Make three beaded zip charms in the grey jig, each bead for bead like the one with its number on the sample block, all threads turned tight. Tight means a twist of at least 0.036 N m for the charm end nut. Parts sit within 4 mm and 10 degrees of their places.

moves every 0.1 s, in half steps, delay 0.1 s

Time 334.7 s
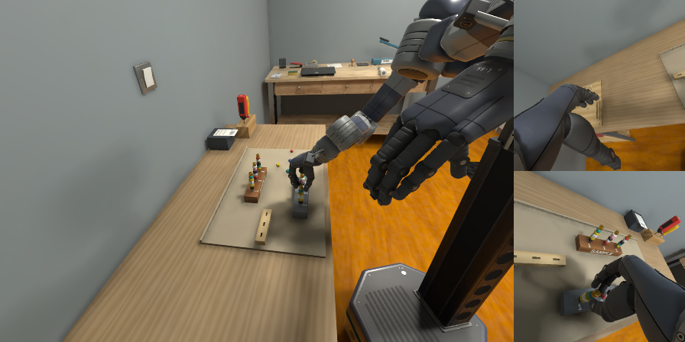C534 R523622407500600500428500569016t515531624i524563626m506562625r490540564l478540557e580596451 L545551314500600500599500516096t515512623i521394624m504394625r487393622l472396602e579526385

R504500502500404500500e558506574
R503498500500398500500l500500501
R501498502500398500500e541478584
R501498502500396500500
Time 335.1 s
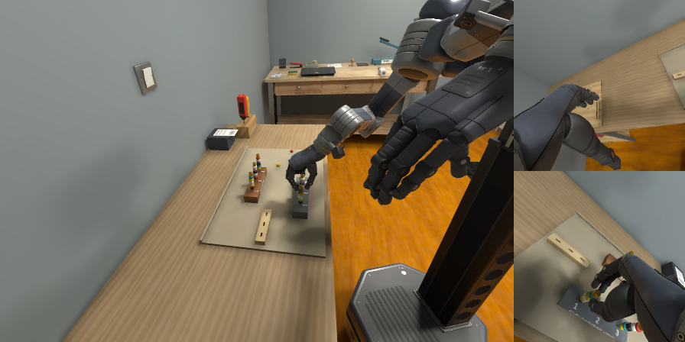C534 R524622407500600501401500515016t515531624i524563626m506562625r490540566l478540558e591597465 L545551314500600500599500516096t515512623i521394624m504394625r487393622l472396602e579526385

R501498502500398500500e499442590
R501500502500400500500l501499501
R501498502499402498500
R500498503499404498500
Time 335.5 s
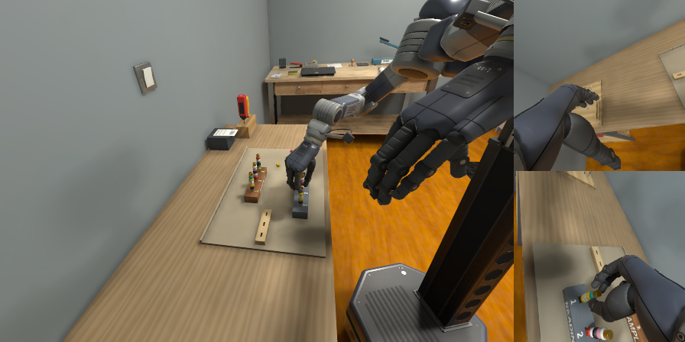C534 R524623408500600502425501434016t515531624i524563626m506562625r490540566l479539559e592585484 L545551314500600500599500516096t515512623i521394624m504394625r487393622l472396602e579526385

R497496500500406500500
R496496498499406498500
R498496497499402498500
R499496496498398501500
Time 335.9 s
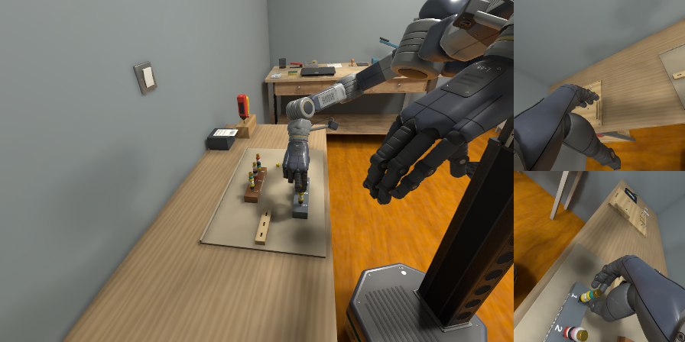C534 R523623408500600502488502401016t515531624i524563626m506562625r490540566l479539560e580572489 L545551315500600500599500516096t515512623i521394624m504394625r487393622l472396602e579526385

R500496497498398501500
R500496497500396500500e417462434
R499498496500396500500
R499498496500398500500
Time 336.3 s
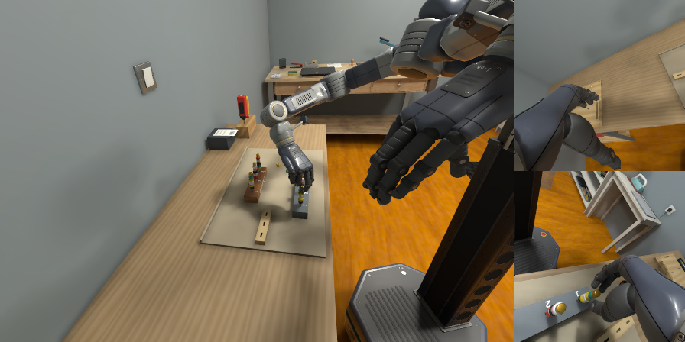C534 R523622408499600501562501422016t515531624i524563626m506562625r490540566l479539560e563566477 L545551315500600500599500516096t515512623i521394624m504394625r487393622l472396602e579526385

R502498496500398500500e438462414
R503498498500396500500
R503498498501398502500t500504500i500495500m500496500
R503500498503410500500t500505500i500494500e472470434
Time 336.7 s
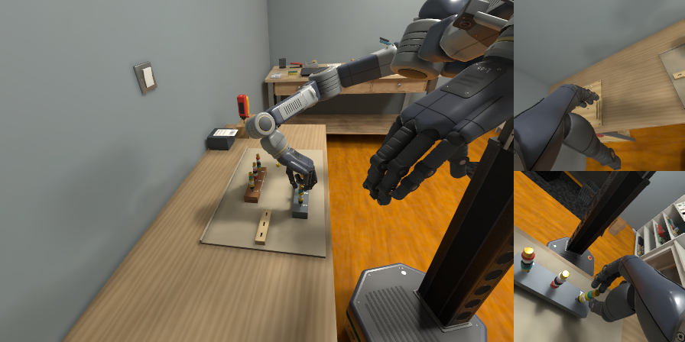C534 R523622408500600500599500489016t515531624i524563626m506562625r490540566l479539560e550558460 L545551314500600500599500516096t515512623i521394624m504394625r487393622l472396602e579526385

R503500498502430499500i500494500m500495500
R502498499500482500500t500504500i499493499m500495500
R503498500500536500500t500499500i499498499m500495500
R502500503500576500500m500495500
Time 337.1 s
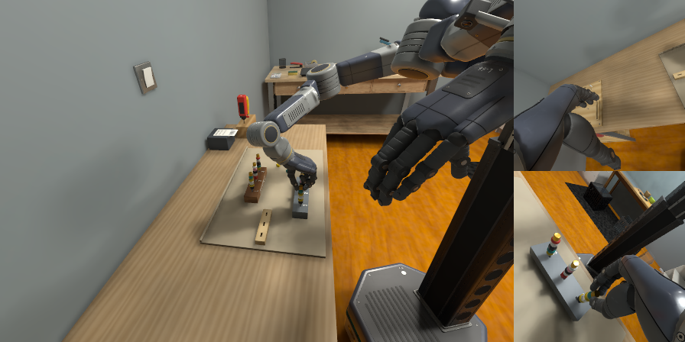C534 R523622407500600501598500520007t515535625i524556626m506557625r490540566l479539560e547554451 L545551314500600500599500516096t515512623i521394624m504394625r487393622l472396602e579526385

R502500503498600501500t501506498i499497499m500499499e529526568
R502498503500608503500t502512497i499495499m500499499r500501498l500501498
R504498502498610501500t502515496i499493499m500498498r500500497l501500497e553534587
R503498500498610501500i499493498m499496498
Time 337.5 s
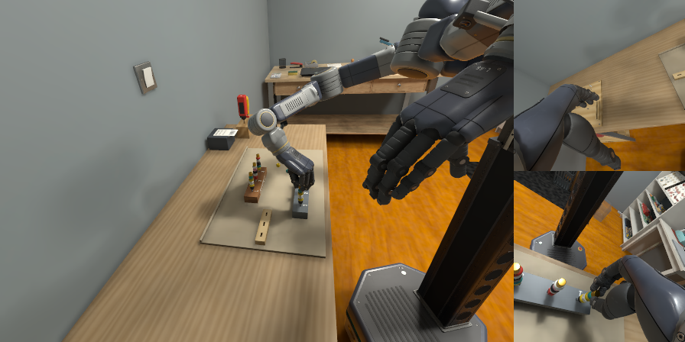C534 R523622408499600501590501457005t515535624i524556626m506555625r490540565l479539559e553560465 L545551314500600500599500516096t515512623i521394624m504394625r487393622l472396602e579526385

R503498500500608500500t502511497i498492497m499495497r500500497l501500497
R504498499500608500500r500500497e581536570
R504498499498608501500i498492497l500500498
R504498499498604501500r500500497l500500498
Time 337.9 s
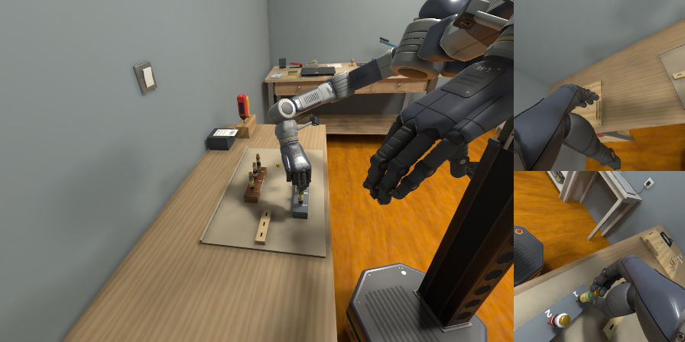C534 R523622408500600501529501404003t514537624i524556626m506555625r491540561l480539555e569568482 L545551315500600500599500516096t515512623i521394624m504394625r487393622l472396602e579526385

R504498499500598500500e562518534
R505498496500594500500r500501497l500501498
R505498496500592500500
R505500496500592500500e541556475
